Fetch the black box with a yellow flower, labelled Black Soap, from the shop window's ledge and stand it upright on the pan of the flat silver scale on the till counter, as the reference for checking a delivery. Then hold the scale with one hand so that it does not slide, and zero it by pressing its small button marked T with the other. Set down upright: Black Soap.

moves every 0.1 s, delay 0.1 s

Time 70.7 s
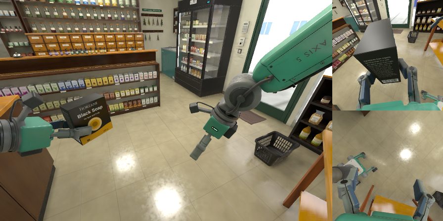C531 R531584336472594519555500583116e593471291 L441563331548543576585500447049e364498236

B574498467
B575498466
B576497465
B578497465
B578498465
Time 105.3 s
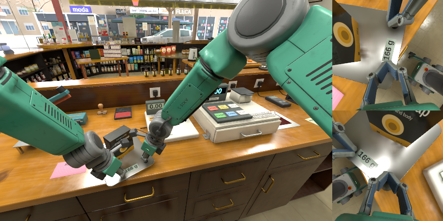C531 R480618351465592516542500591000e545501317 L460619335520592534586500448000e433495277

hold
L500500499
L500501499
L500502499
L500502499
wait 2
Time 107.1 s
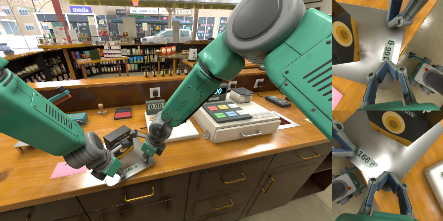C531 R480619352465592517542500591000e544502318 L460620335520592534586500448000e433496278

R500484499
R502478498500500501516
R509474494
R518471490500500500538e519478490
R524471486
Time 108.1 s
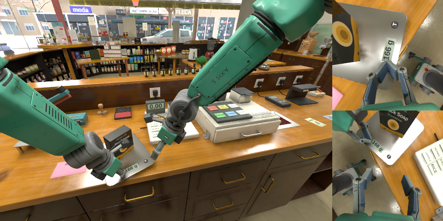C531 R497595343464592517543500590070e563482307 L460620335520592534586500448000e432496278

R509491495
R503496498500500500500
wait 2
L500501499
R499499499
hold
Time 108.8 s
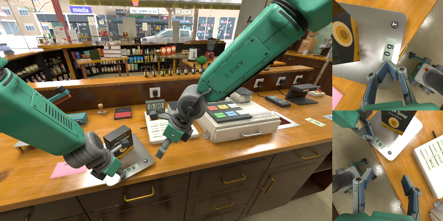C531 R500593341464592517543500591070e569479304 L460619335520592534586500448000e432496278

R498499500
hold
R499499499
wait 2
L500493498
L499484497500500500510
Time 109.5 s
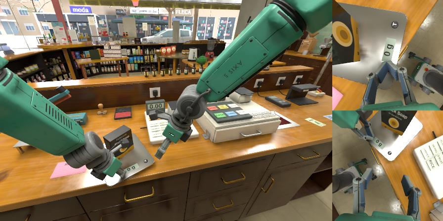C531 R500593341464592516543500591070e569479305 L460619335520592534586500448000e433496278

L493474491
L487470482500500500538
L483469475
L480471473500500500540
L479472472500500500534
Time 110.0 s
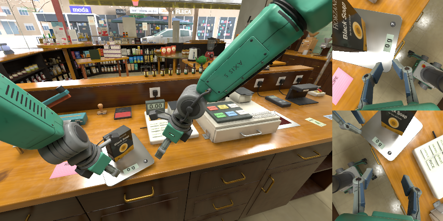C531 R500593341464592516542500591070e569479304 L454606327520592534586500448039e430485269

L480473473499500500526
L484478478
L489484484
L494491491500500500500
hold
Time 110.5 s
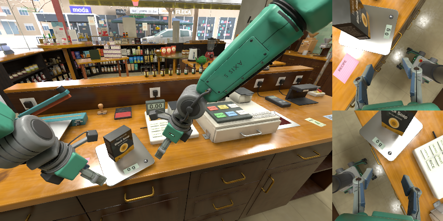C531 R500593341464592516542500591070e569479305 L446595317520592534586500448069e423474256

hold
L500499499
hold
hold
hold
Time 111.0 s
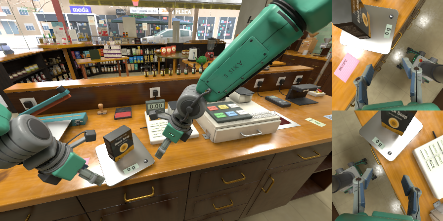C531 R500593341464592516543500591070e569479305 L446595316520592534586500448069e423473255

hold
hold
hold
hold
hold
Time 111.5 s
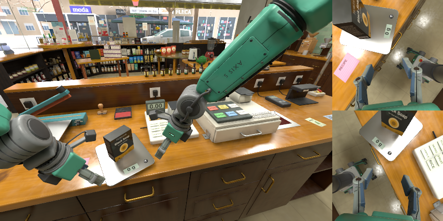C531 R500593341464592516543500591070e569479305 L446595316520592534586500448069e423473255

done
